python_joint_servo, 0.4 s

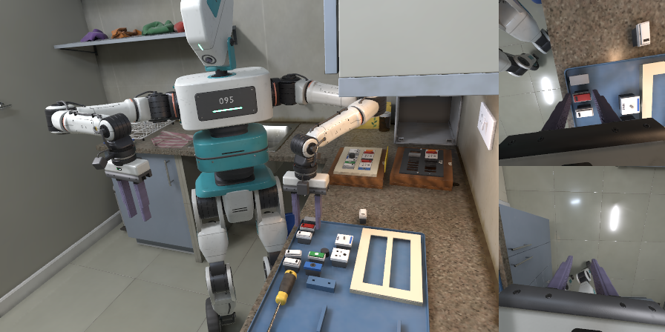R joints 106 63 -101 111 98 -90 -95, 420 -301 174, 0 0 -100, -61 -79 0, 46. L joints 85 46 -100 112 82 -79 36, 412 189 44, 0 0 -100, 51 86 0, 53. Torso joints 383. Base. Camera 1340 -59 666, -92 8 -39, 14 98 -11
right.servo_j([1.852, 1.104, -1.763, 1.942, 1.712, -1.579, -1.663])
right.gripper.move(0.046)
left.servo_j([1.490, 0.803, -1.750, 1.949, 1.430, -1.372, 0.631])
left.gripper.move(0.053)
torso.move(0.383)
base.move(0.000, 0.000, 0.000)

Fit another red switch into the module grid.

left.servo_j([1.480, 0.802, -1.754, 1.945, 1.418, -1.363, 0.632])
